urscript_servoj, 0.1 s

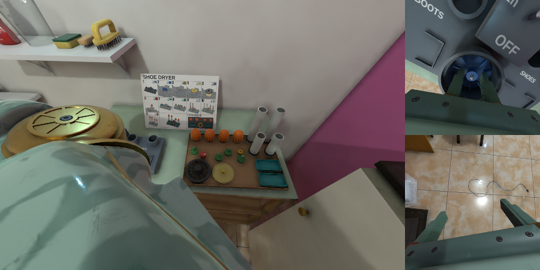R joints -21 -4 50 31 121 21 116, -203 -389 499, -41 -35 -84, -84 49 21, 110. L joints 82 134 -125 105 102 -52 49, 16 612 854, 0 0 -100, 91 -41 0, 32. Torso joints 357. Base. Head 50 49. Camera 109 60 1391, 43 50 -75, 76 -65 0
servoj([-0.3636, -0.0752, 0.8791, 0.5443, 2.1033, 0.3735, 2.0270]) # right
rq_move(0) # right
servoj([1.4371, 2.3399, -2.1760, 1.8348, 1.7821, -0.9138, 0.8470]) # left
rq_move(180) # left
set_torso([0.357])
set_base([0.000, 0.000, 0.0000])
set_head([0.8671, 0.8508])

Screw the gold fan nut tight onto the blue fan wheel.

servoj([-0.3632, -0.0747, 0.8792, 0.5434, 2.1030, 0.3732, 2.0275]) # right
servoj([1.4193, 2.3499, -2.1523, 1.8476, 1.7952, -0.9245, 0.8463]) # left
